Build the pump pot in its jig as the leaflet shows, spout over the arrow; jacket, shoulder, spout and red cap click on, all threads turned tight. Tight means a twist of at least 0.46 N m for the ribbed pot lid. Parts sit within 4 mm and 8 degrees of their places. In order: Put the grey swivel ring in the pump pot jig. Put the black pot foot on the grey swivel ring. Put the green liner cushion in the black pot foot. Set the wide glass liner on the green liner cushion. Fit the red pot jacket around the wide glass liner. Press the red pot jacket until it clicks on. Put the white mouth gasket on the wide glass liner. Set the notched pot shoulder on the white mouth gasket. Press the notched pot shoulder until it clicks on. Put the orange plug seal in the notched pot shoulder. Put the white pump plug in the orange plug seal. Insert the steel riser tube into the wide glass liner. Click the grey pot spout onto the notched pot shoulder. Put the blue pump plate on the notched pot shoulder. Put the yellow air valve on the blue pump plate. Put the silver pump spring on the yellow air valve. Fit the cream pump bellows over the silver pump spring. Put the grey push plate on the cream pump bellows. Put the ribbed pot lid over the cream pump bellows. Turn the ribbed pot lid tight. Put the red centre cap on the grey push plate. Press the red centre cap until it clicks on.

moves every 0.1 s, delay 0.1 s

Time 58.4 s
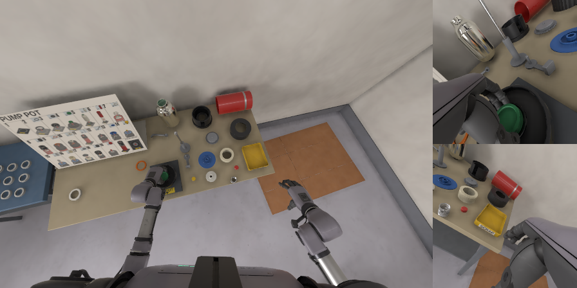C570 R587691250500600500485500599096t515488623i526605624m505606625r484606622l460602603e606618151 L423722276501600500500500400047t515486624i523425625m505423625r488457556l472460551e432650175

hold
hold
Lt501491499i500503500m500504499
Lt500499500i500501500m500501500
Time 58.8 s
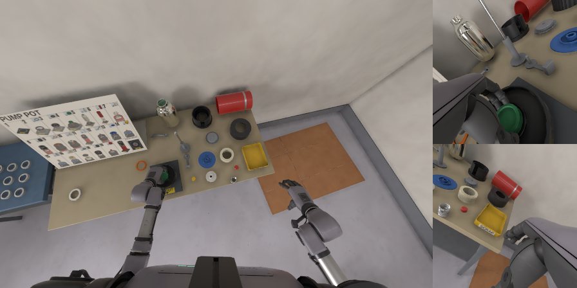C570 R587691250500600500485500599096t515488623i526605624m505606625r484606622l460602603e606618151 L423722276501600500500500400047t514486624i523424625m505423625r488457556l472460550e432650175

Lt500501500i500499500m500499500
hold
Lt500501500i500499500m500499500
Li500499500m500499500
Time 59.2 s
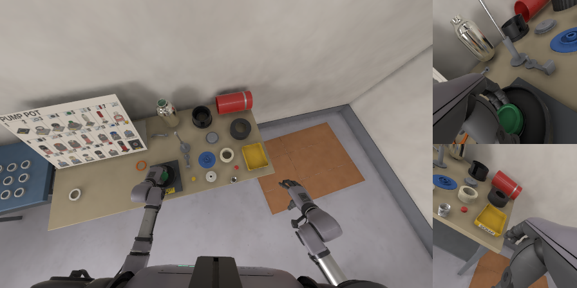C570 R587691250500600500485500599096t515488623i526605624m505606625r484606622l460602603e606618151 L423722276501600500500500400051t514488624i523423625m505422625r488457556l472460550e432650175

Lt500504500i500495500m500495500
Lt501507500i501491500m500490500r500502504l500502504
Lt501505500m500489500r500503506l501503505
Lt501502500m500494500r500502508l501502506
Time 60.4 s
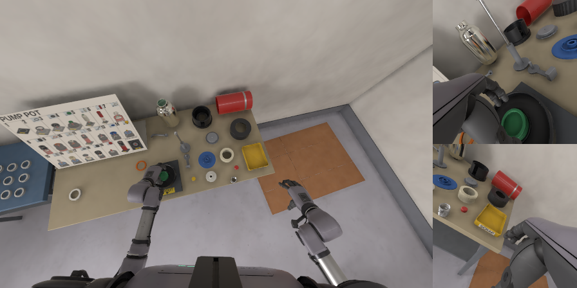C570 R587691250500600500485500599096t515488623i526605624m505606625r484606622l460602603e606618151 L423714276501600500500500400065t515493624i524414625m505413625r489460566l473462559e431649173

hold
hold
hold
L500493509t500502500i500497500m500498500
L500485519
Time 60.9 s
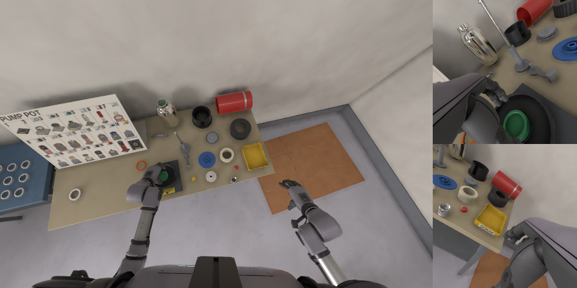C570 R587691250500600500485500599096t515488623i526605624m505606625r484606622l460602603e606618151 L423713276501600500500500400065t515493624i524414625m505413625r489460566l473462559e430649173

L499476531
L499471537
L500468540
L501467541
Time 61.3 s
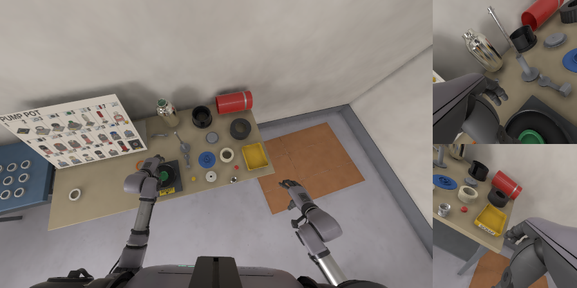C570 R587691250500600500485500599096t515488623i526605624m505606625r484606622l460602603e606618151 L422704287501600500500500400069t514495624i524411625m505411625r489460566l473462559e429651182

L500466542
L499467541500500501500
L499466541
L500466541
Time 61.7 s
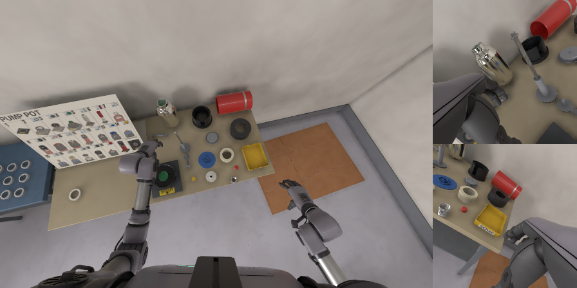C570 R587691250500600500485500599096t515488623i526605624m505606625r484606622l460602603e606618150 L422690304500600500500500400069t514495624i524411625m505411625r489460566l473462559e429654201

L500467541
L500468540
L500467541
L500468540
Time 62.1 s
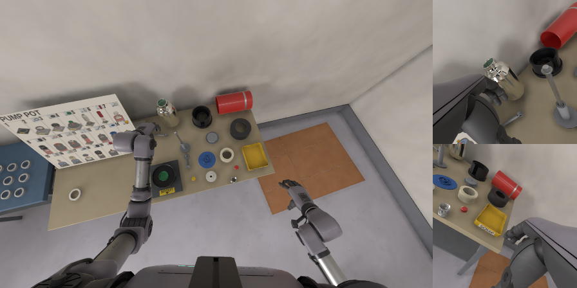C570 R587691250500600500485500599096t515488623i526605624m505606625r484606622l460602603e606618150 L422676322500600500500500400069t514495624i524411625m505411625r489460566l473462559e430652222

L500467541
L500468542
L500474543
L500480544
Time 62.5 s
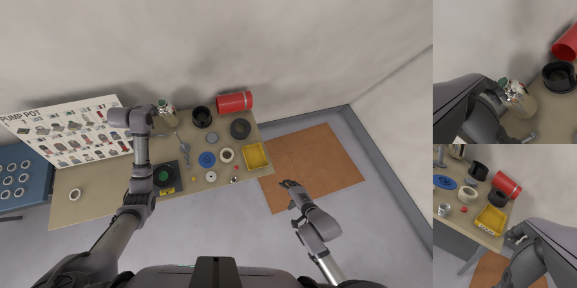C570 R587691250500600500485500599096t515488623i526605624m505606625r484606622l460602603e606618150 L421662340500600500500500400069t514495624i524411625m505411625r489460566l473462559e432645243

L500487547
L499494548
L499502547501501501500
L500510539
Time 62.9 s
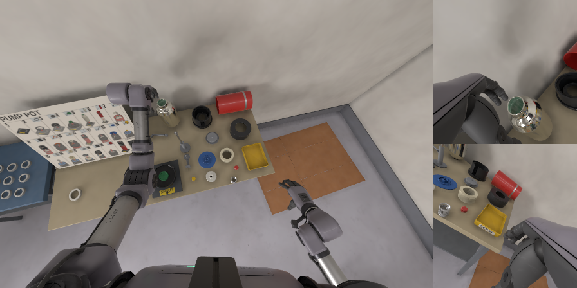C570 R587691250500600500485500599096t515488623i526605624m505606625r484606622l460602603e606618150 L421656360501600499500499400069t514495624i524411625m505411625r489460566l473462559e435633261

L501518523
L500521508
L499515500
L499506499
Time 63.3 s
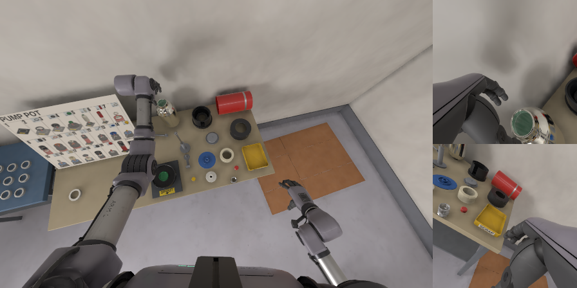C570 R587691250500600500485500599096t515488623i526605624m505606625r484606622l460602603e606618150 L421662371500600500499500400069t514495624i524411625m505411625r489460566l473462559e437625269

hold
hold
hold
hold
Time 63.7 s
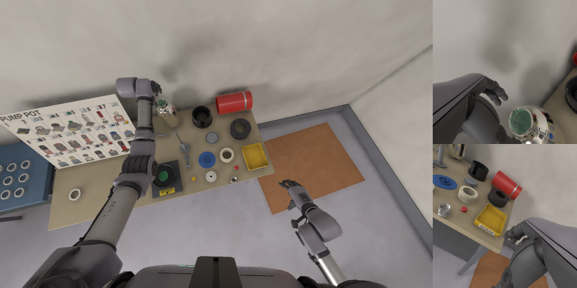C570 R587691250500600500485500599096t515488623i526605624m505606625r484606622l460602603e606618151 L421663371500600500499500400069t514495624i524411625m505411625r489460566l473462559e437626268

L500509501
L501517501499499499500
L501520500
L501519500
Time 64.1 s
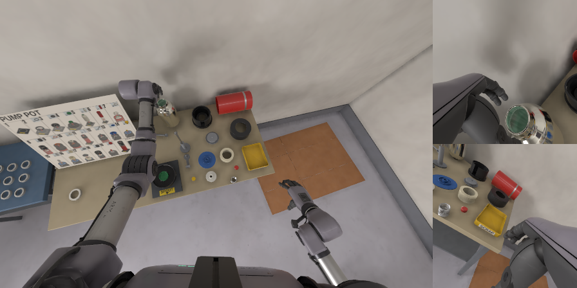C570 R587691250500600500485500599096t515488623i526605624m505606625r484606622l460602603e606618151 L421668371501600499500499400069t514495624i524411625m505411625r489460566l473462559e437626269

L500518500
L500516500
L500509500
hold
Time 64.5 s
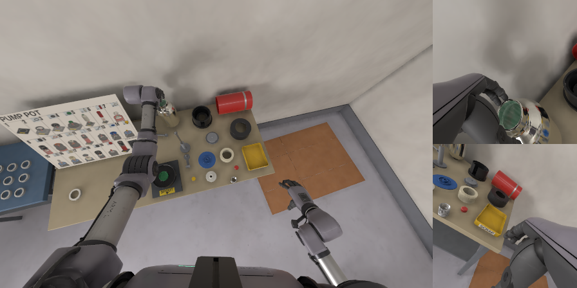C570 R587691250500600500485500599096t515488623i526605624m505606625r484606622l460602603e606618151 L421675371501600499500499400069t514495624i524411625m505411625r489460566l473462559e437626268

hold
Lt501498500i500503500m500502500
Lt501495500i499506500m500505500
hold
Lt500495500i499506500m500505500
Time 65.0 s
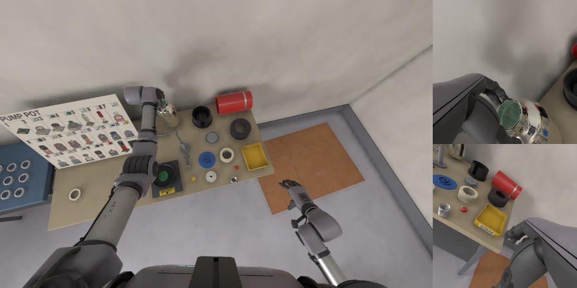C570 R587691250500600500485500599096t515488623i526605624m505606625r484606622l460602603e606618151 L421675371501600499500499400063t515492624i524415625m505414625r489460566l473462559e437626268

Lt500496500i499505500m500505500
Lt500496500i499505500m500505500
Lt500496500i500505500m500505500
Lt500496500i500505500m500505500
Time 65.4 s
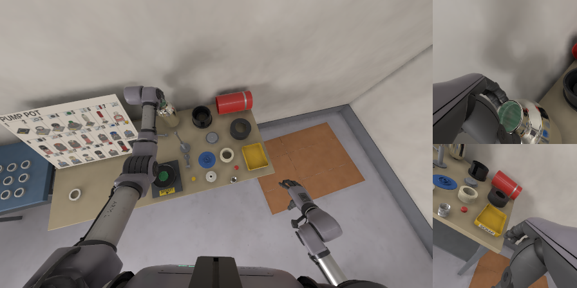C570 R587691250500600500485500599096t515488623i526605624m505606625r484606622l460602603e606618151 L421675371501600499500499400053t515488624i524420625m505420625r489460566l473462559e437626268

Lt500501500i500499500m500505500
Li500499500m500505500
Lm500505500
Lt500489499i500506500m500503499r500500499
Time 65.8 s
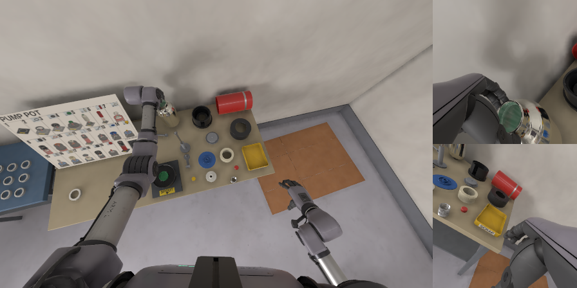C570 R587691250500600500485500599096t515488623i526605624m505606625r484606622l460602603e606618151 L421675371501600500500500400051t515489624i524420625m505425625r489460566l473462559e437626268

Lt501476497i499511499m500507498r500500497l500500498
Lt502468493i499515498m500511496
Lt502471494m500513496r500500497l500500497
Lt503471493i499517497m500515495r500500497
Ll500500498
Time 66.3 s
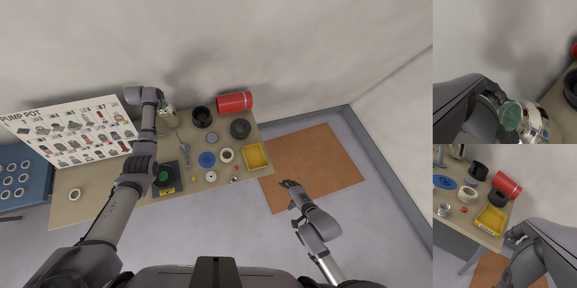C570 R587691250500600500485500599096t515488623i526605624m505606625r484606622l460602603e606618151 L421675371501600500500500400046t515484624i523421625m505425625r489460563l473462557e437626268

Lr500500497l500500498
hold
Lr500499497l500499498
hold
L500499500r500499498l500499498
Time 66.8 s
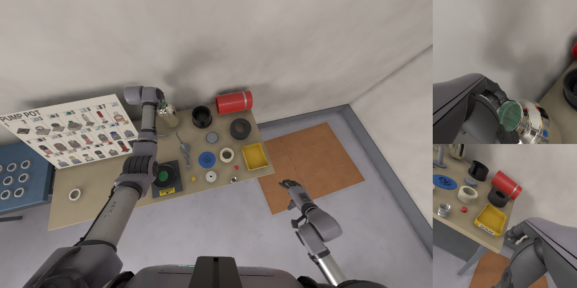C570 R587691250500600500485500599096t515488623i526605624m505606625r484606622l460602603e606618151 L421675371501600499500499400046t515484624i523421625m505425625r489460559l473462554e437626268

L500491500
L500482500r500499498l500499498
L500472497501502500500
L500467492501506500500
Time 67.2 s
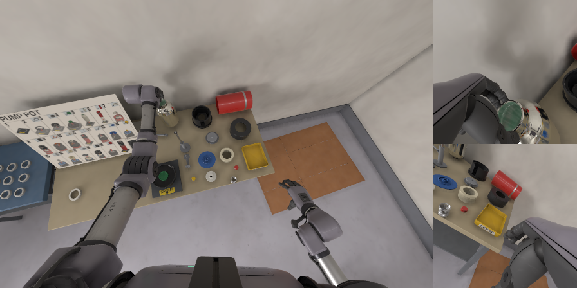C570 R587691250500600500485500599096t515488623i526605624m505606625r484606622l460602603e606618151 L421672370501600499500499400046t515485624i523421625m505425625r488459557l473461552e437626268

L500477481500511500500
L499487472500516500500
L499495466499519500500
L499495466499519500500
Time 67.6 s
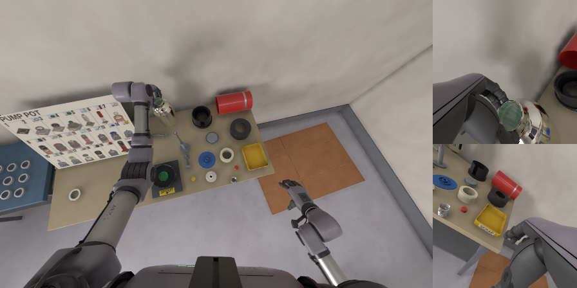C570 R587691250500600500485500599096t515488623i526605624m505606625r484606622l460602603e606618151 L421663363500600500485500401046t515485624i523421625m505425625r488458556l472461551e433632262

L500495466499519500500
L500495466500520500500
L500496466500520499500
L500496467499519499500
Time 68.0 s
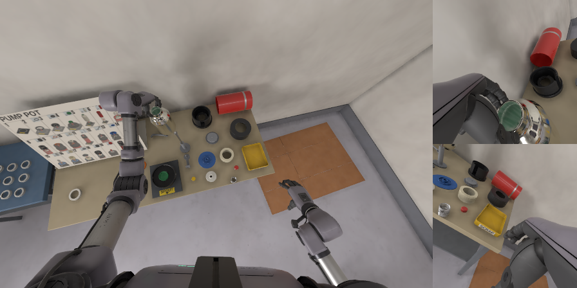C570 R587691250500600500485500599096t515488623i526605624m505606625r484606622l460602603e606618151 L421661348499600500458500409046t515485624i523421625m505425625r488458556l472461551e425638252

L499495467499519500500
L499495466499519500500
L499495466499519499500
L500496467499519499500
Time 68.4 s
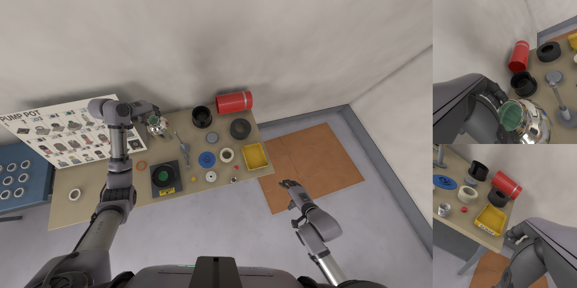C570 R587691250500600500485500599096t515488623i526605624m505606625r484606622l460602603e606618151 L421660334499600500435499424046t515485624i523421625m505425625r488458556l472461551e415640243

L500495466500520499500
L500495466500520499500
L499495466499519499500
L499496466499519500500
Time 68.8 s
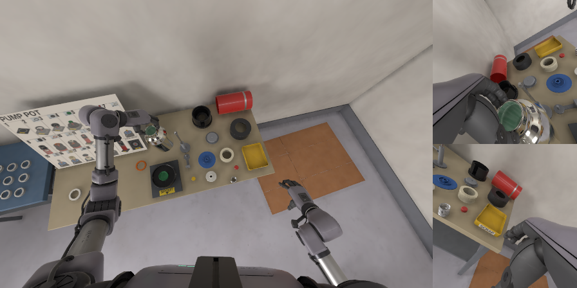C570 R587691250500600500485500599096t515488623i526605624m505606625r484606622l460602603e606618151 L422658319499600500416499446046t515485624i523421625m505425625r488458556l472461551e404639234

L499496466499519500500
L500496466499519499500
L500495467499519499500
L499495466499519499500
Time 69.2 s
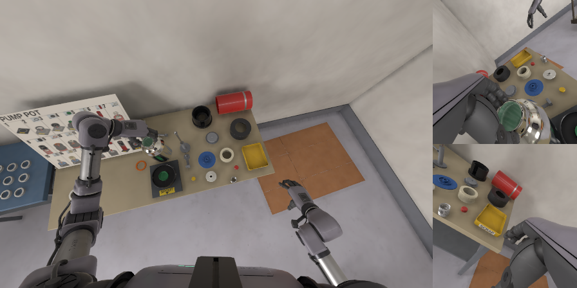C570 R587691250500600500485500599096t515488623i526605624m505606625r484606622l460602603e606618151 L422657305499600500404499471046t515485624i523421625m505425625r488458556l472461551e393635225

L499495467499519499500
L499496466499519500500
L500496466499519500500
L500496467499519499500
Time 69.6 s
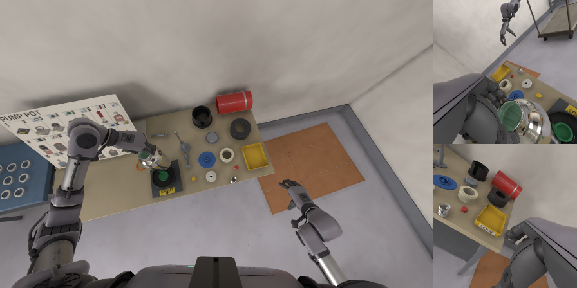C570 R587691250500600500485500599096t515488623i526605624m505606625r484606622l460602603e606618151 L422655290499600500400499499046t515485624i523421625m505425625r488458556l472461551e383627217

L499499470499517499500
L499505475500514500500
L500513485500508500500
L500519494
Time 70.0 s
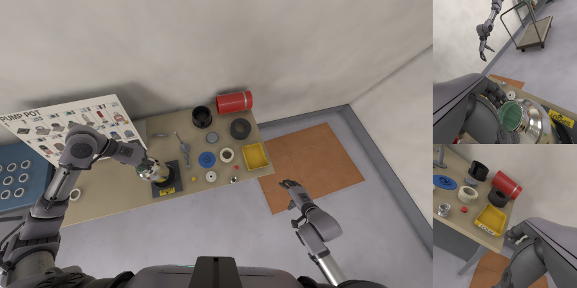C570 R587691250500600500485500599096t515488623i526605624m505606625r484606622l460602603e606618151 L422656277499600500403499524046t515485624i523421625m505425625r488458556l472461551e376620211

L500514499
hold
Lt504471493m500515496r500499500l500499500
hold
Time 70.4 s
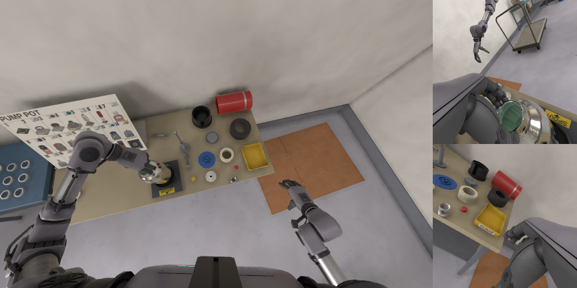C570 R587691250500600500485500599096t515488623i526605624m505606625r484606622l460602603e606618151 L423662276499600500403499526046t515485624i523421625m505425625r488458556l472461551e379624209

hold
L500499501
L500500503499501500500
L500501505
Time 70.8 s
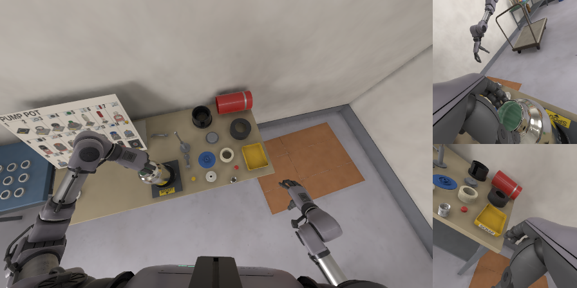C570 R587691250500600500485500599096t515488623i526605624m505606625r484606622l460602603e606618151 L422661276499600500403499526046t516485625i523421625m505426625r488457556l472460551e379624209

L500502505499500500500
L500503504
L500504503
L500504502
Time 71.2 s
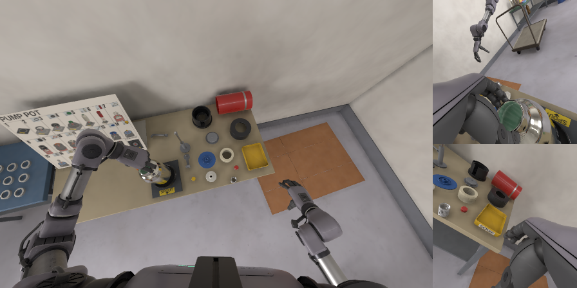C570 R587691250500600500485500599096t515488623i526605624m505606625r484606622l460602603e606618151 L422663277499600499404499526046t516485625i523422625m505426625r488457556l472460551e382628211

L500504500
L499505500
L500498500
Lt501470493m500514496
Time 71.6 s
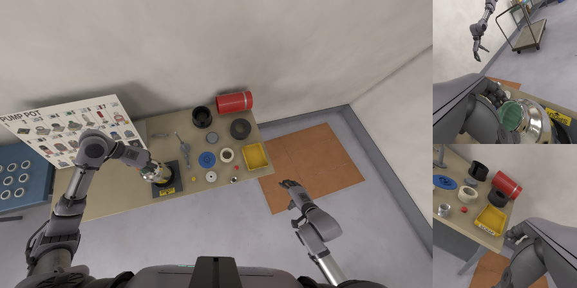C570 R587691250500600500485500599096t515488623i526605624m505606625r484606622l460602603e606618150 L423664278499600499404499527046t516485624i523422625m505426625r488457556l472460551e384629211

hold
hold
hold
hold
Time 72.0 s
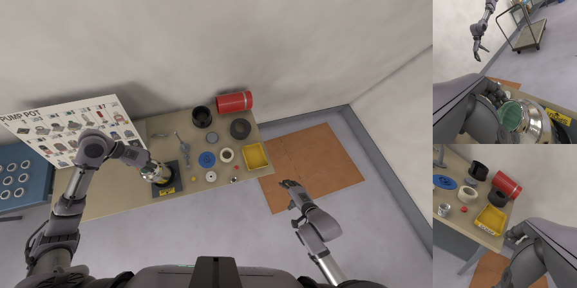C570 R587691250500600500485500599096t515488623i526605624m505606625r484606622l460602603e606618151 L423664278499600499404499526046t515485624i523422625m505426625r488457556l472460551e384629211

L500500500
L499501500
L499503499499500500500
L499506499
L500499500500500500500
hold
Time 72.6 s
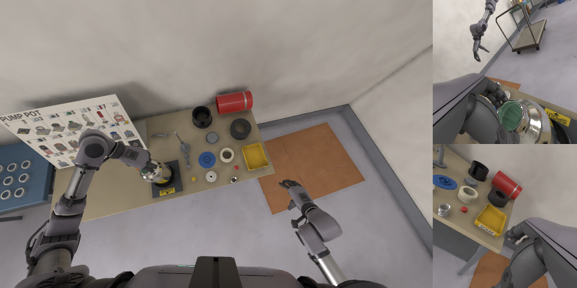C570 R587691250500600500485500599096t515488623i526605624m505606625r484606622l460602603e606618150 L422664278499600498404500527046t515485624i523422625m505426625r488457556l472460551e384629211

hold
hold
hold
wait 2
L501501500
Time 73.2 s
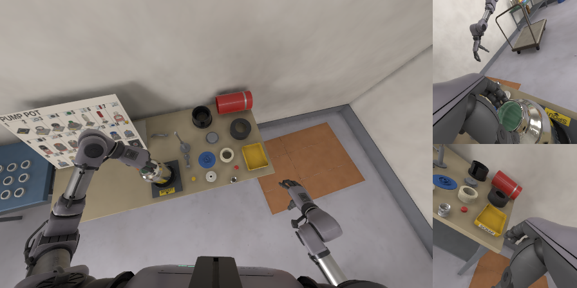C570 R587691250500600500485500599096t515488623i526605624m505606625r484606622l460602603e606618151 L422664278499600499404499526046t515485624i523422625m505426625r488457556l472460551e384629211

L501503500
L500505500
L500507499499499500500
L500499500500500500500
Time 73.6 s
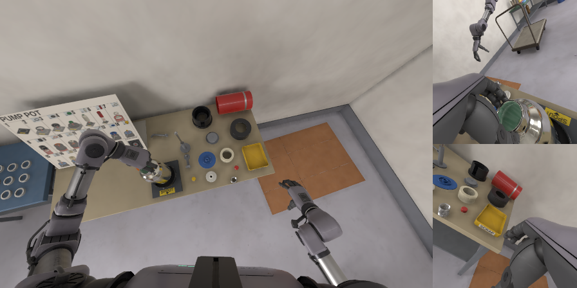C570 R587691250500600500485500599096t515488623i526605624m505606625r484606622l460602603e606618150 L422664278499600499404499527046t515485624i523422625m505426625r488457556l472460551e384630211

L500498500500500500500
hold
L500500500
hold
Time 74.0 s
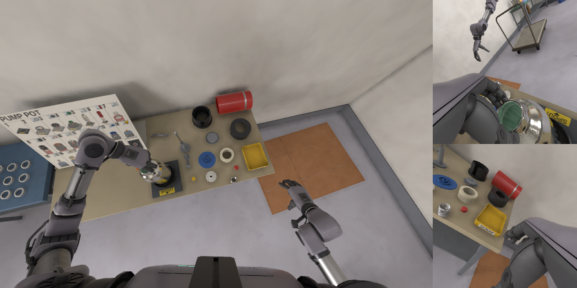C570 R587691250500600500485500599096t515488623i526605624m505606625r484606622l460602603e606618151 L422664278499600498403499526046t515485624i523422625m505426625r488457556l472460551e384629211

hold
L500498500
L500496500499500501500
L500496500
L501497500499500501500
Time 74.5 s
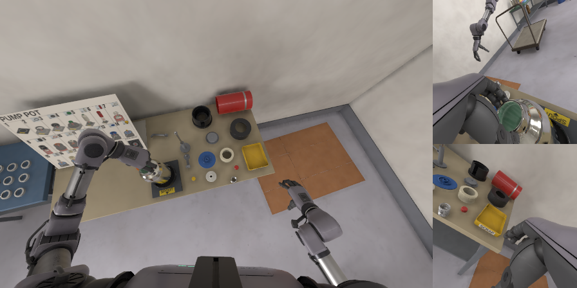C570 R587691250500600500485500599096t515488623i526605624m505606625r484606622l460602603e606618151 L423663278498600498404499526046t515485624i523422625m505426625r488457556l472460551e384629211

L500498500499500501500
hold
hold
hold
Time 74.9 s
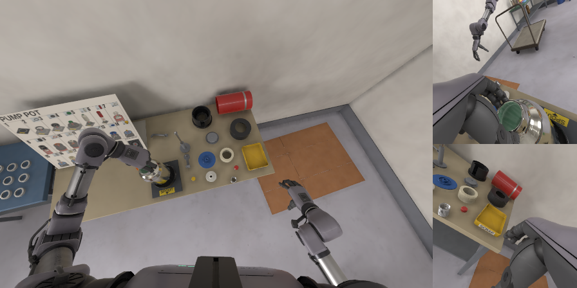C570 R587691250500600500485500599096t515488623i526605624m505606625r484606622l460602603e606618151 L422663278497600497404498526046t515485624i523422625m505426625r488457556l472460551e385630212

L499499500
L497499500
L496501500
L498503500
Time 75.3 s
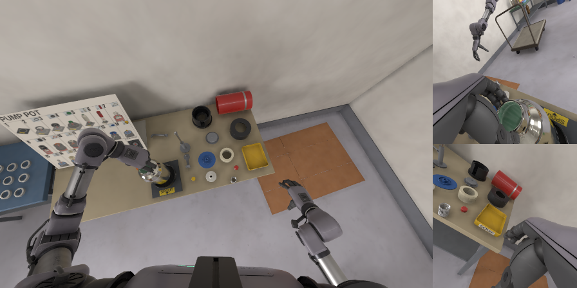C570 R587691250500600500485500599096t515488623i526605624m505606625r484606622l460602603e606618151 L422663278497600497404498526046t515485624i523422625m505426625r488457556l472460551e384629212

L500504500
L500505500
L500498500
L500498499
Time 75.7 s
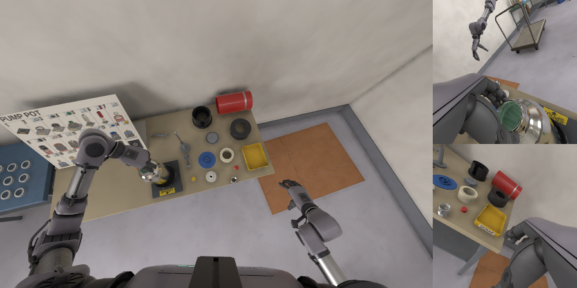C570 R587691250500600500485500599096t515488623i526605624m505606625r484606622l460602603e606618150 L422664278497600497404498526046t515485624i523422625m505426625r488457556l472460551e385630212

hold
hold
Lt504470493
hold
